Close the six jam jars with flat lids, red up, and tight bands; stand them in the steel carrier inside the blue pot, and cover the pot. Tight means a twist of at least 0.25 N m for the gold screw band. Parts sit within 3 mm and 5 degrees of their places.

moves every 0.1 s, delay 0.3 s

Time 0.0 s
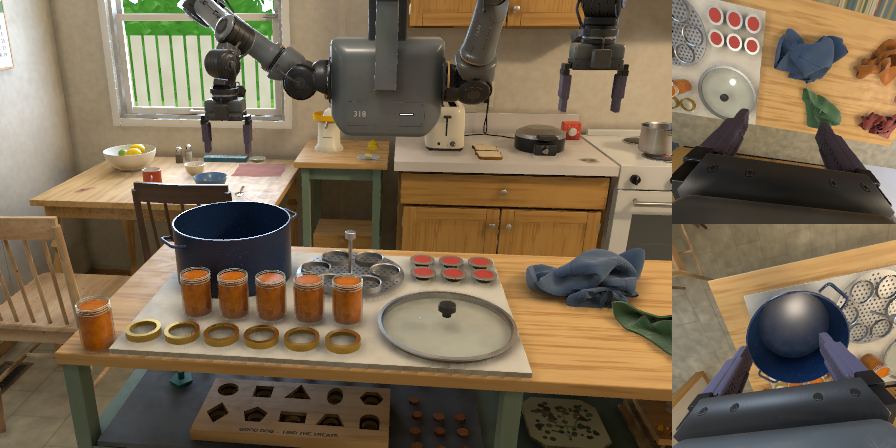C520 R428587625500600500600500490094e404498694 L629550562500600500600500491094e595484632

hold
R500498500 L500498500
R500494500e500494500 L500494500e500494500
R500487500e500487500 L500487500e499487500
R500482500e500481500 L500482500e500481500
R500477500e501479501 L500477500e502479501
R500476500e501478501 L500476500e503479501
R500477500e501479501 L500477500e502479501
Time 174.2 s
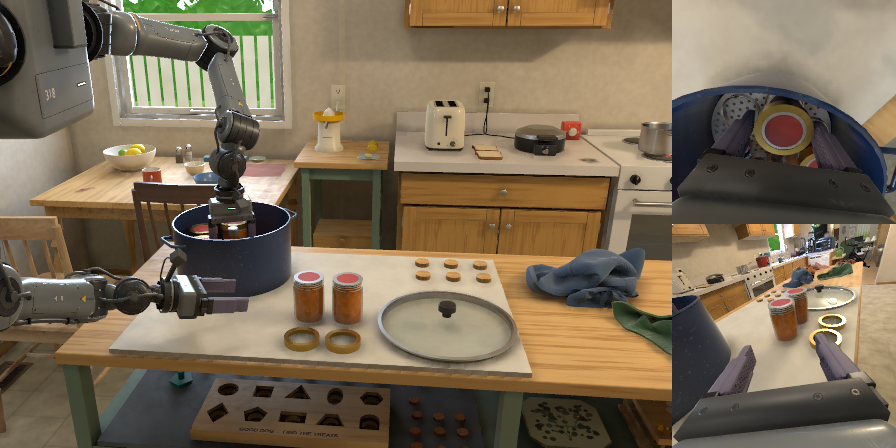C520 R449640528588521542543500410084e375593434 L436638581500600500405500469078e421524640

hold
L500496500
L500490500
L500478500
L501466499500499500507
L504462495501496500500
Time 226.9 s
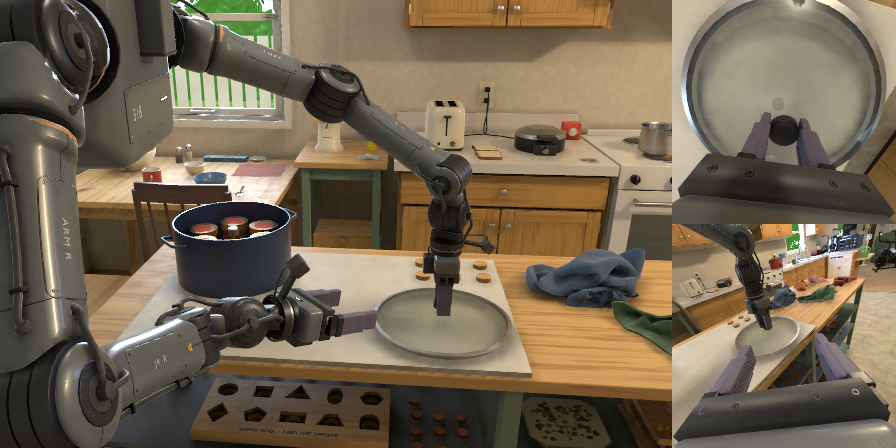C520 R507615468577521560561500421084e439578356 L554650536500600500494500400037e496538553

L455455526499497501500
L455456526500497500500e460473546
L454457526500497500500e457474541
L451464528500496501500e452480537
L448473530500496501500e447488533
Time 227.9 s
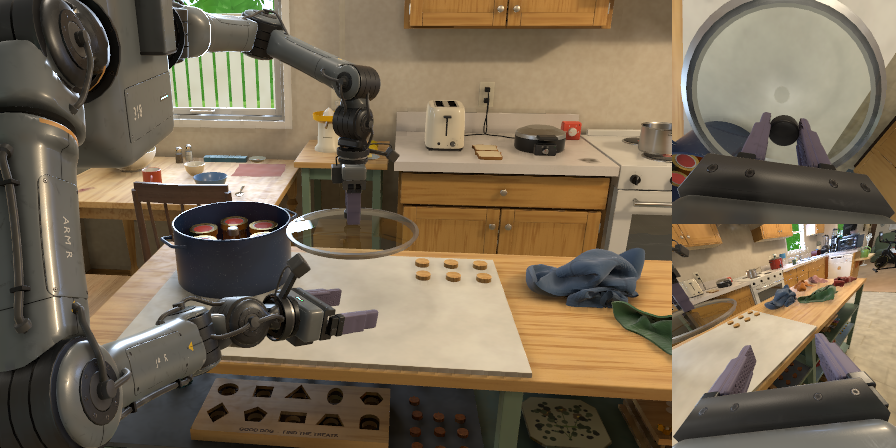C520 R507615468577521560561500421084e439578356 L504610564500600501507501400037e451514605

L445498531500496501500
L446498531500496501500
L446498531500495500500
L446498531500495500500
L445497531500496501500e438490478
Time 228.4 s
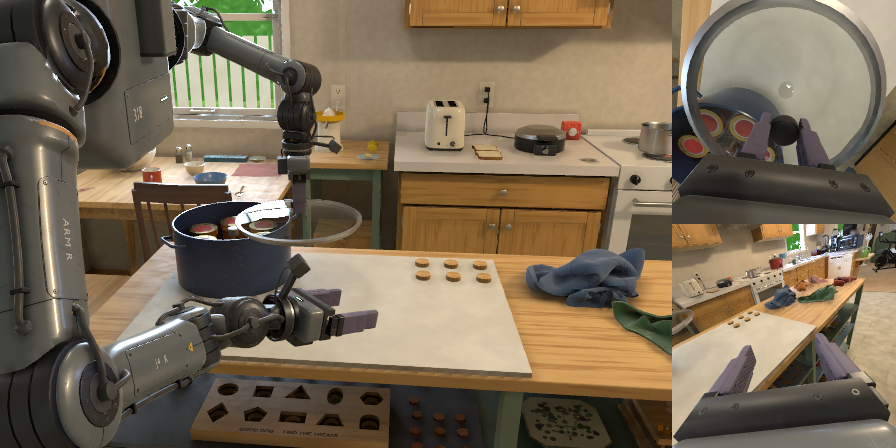C520 R507615468577521560561500421084e439579356 L473610581500600500514500401037e414512611

L448497530500496501500
L453498527500496500500
L465498521501497500500
L478497513501498501500e482496488
L490497506
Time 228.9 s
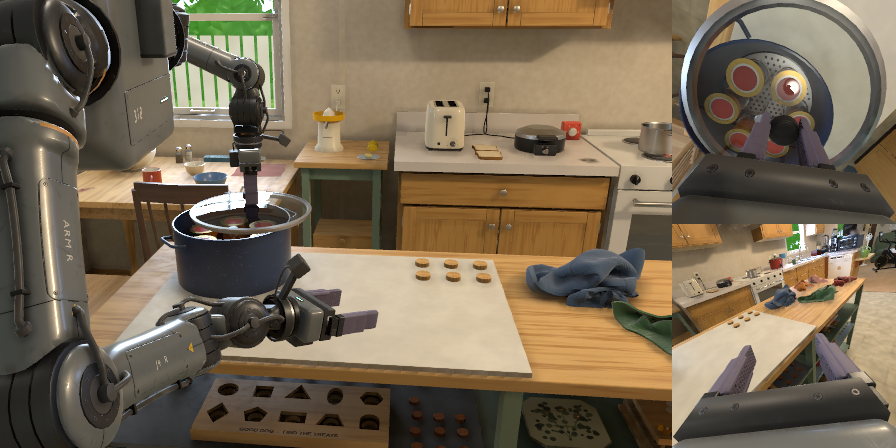C520 R507615468577521560561500421084e439579356 L443610597500600500521500402037e379506601

L497498503500499500500
L500499501
hold
hold
hold
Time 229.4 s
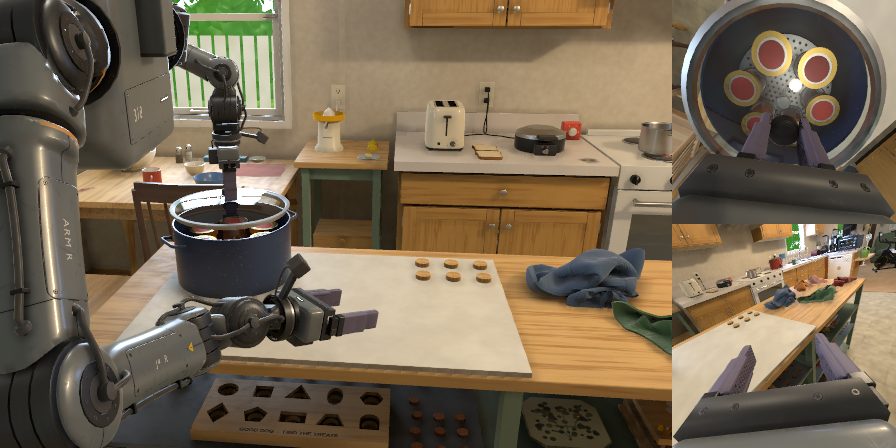C520 R507615468577521560561500421084e439579356 L432610603499600500525500403037e369504595

L501502502
L501507502
L500511501
L500513501
L500512501
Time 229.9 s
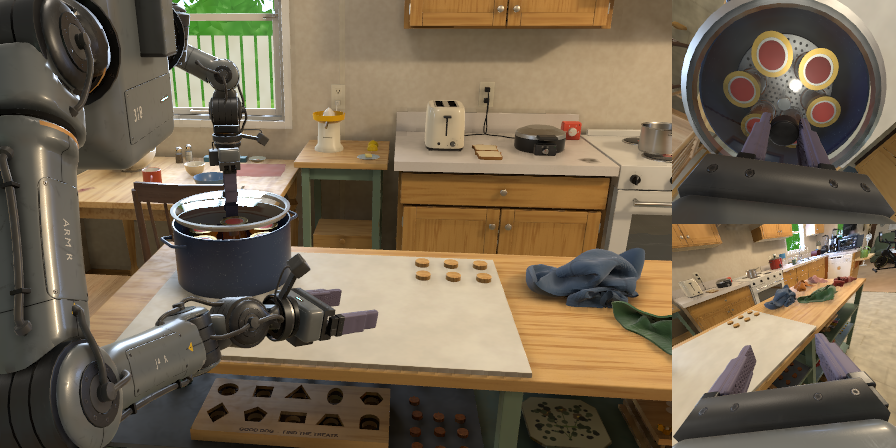C520 R507615468577521560561500421084e439579356 L432612604499600500525500403037e370504595

L501507501
L500503500
L500501501500500499500e498505499
hold
hold
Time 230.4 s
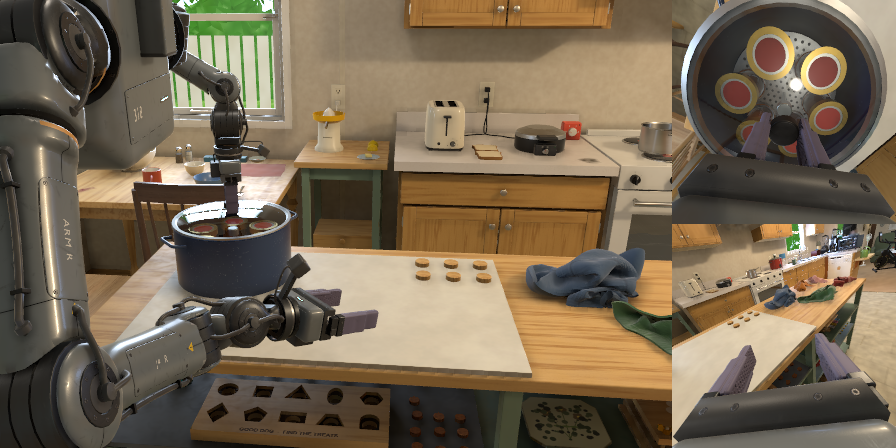C520 R507615468577521560561500421084e439579356 L432619604500600500525500403037e373506598

hold
hold
L499503500500500500522
hold
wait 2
L501500500
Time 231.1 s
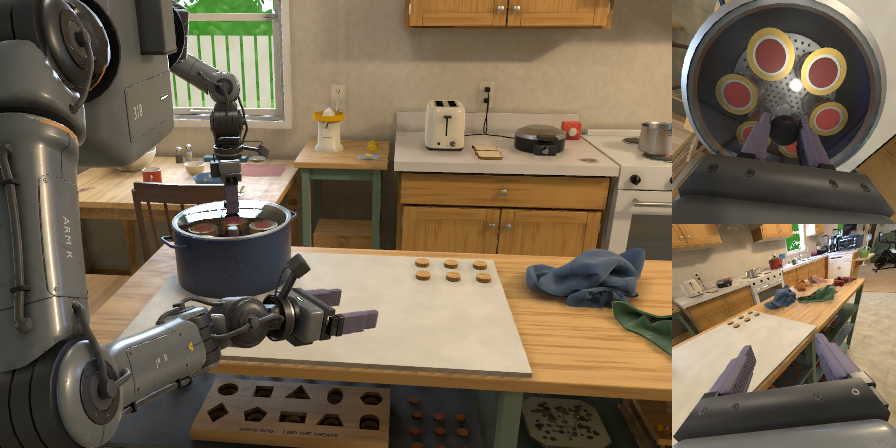C520 R507615468577521560561500421084e439578356 L432619604500600500525500403037e372507597

hold
hold
hold
L500496500
L500491500
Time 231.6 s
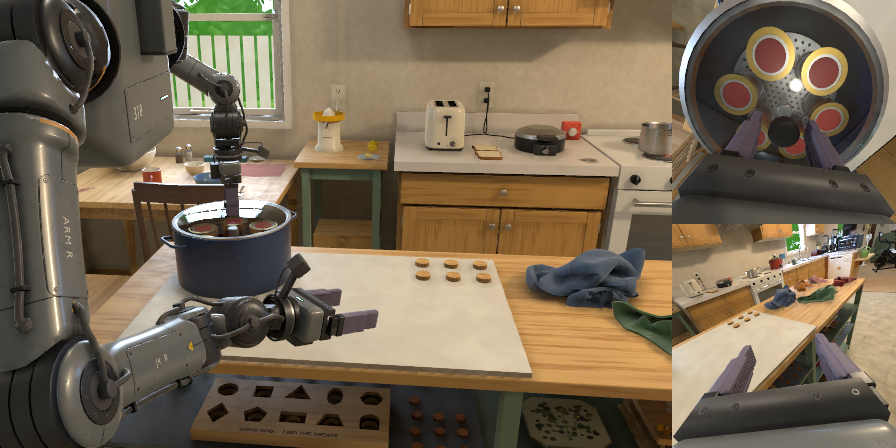C520 R507615468577521560561500421084e439578356 L432620604500600500525500403059e373507597

L499480500
L499468500
L500460500e488489490
L500459500e491483491
L500466500e497477494
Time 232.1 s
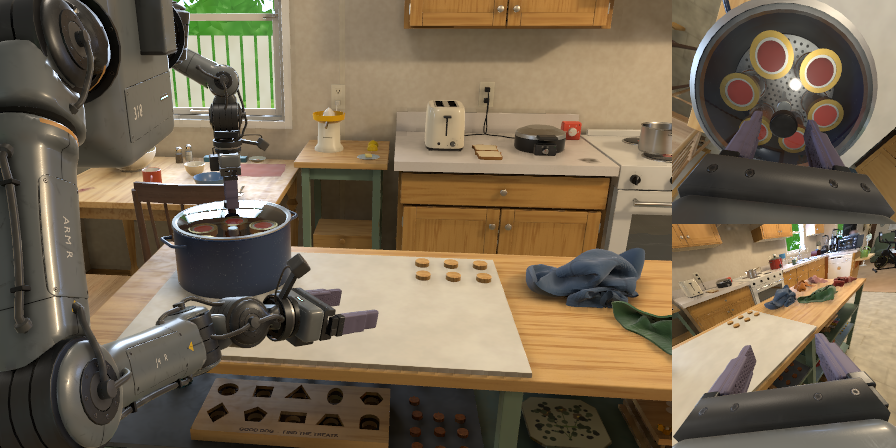C520 R507615468577521560561500421084e439578356 L432613604500600500525500403059e371505596

L500476500
L500487499
hold
hold
hold
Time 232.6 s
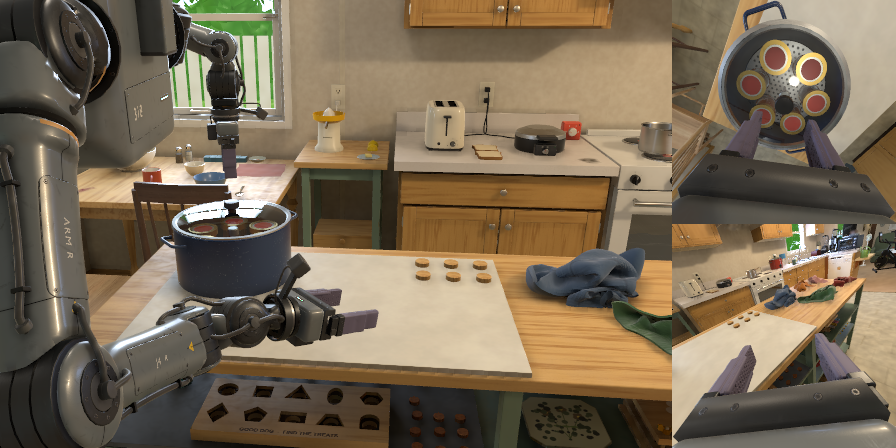C520 R507615468577521560561500421084e439578356 L432595604500600500525500403059e367495591

hold
hold
hold
hold
L500499500
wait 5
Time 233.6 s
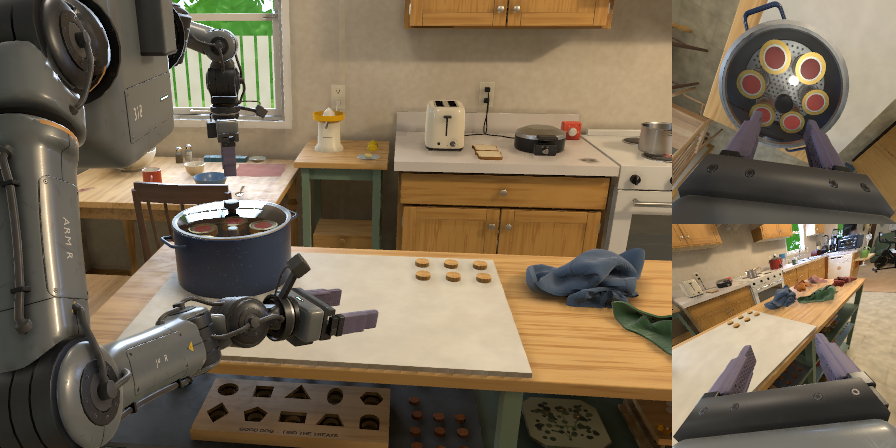C520 R507615468577521560561500421084e439578356 L432594604500600500525500403059e367495591

hold
hold
hold
hold
hold
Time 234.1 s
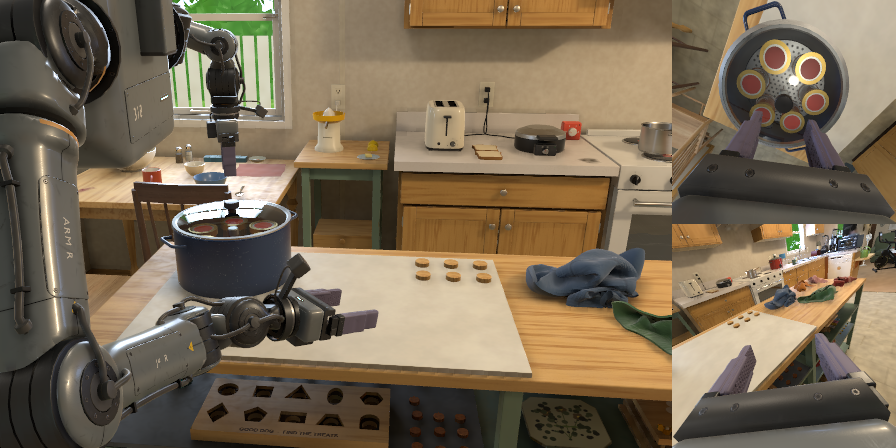C520 R507615468577521560561500421084e439578356 L432594604500600500525500403059e367495591

done
